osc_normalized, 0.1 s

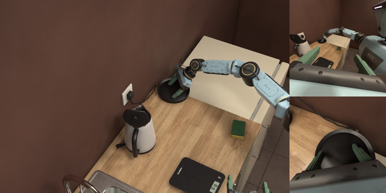R 396 -786 32, 65 -5 -76, -8 -100 0, 90. L 396 46 417, -37 -90 -25, -90 41 -16, 110. Camera 864 627 1619, -14 -66 -74, -97 25 -4

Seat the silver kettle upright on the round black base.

[0.019, 0.011, -0.002, 0.001, 0.006, -0.043, -0.64, 0.000, 0.000, 0.000, 0.000, 0.000, 0.000, -1.00]
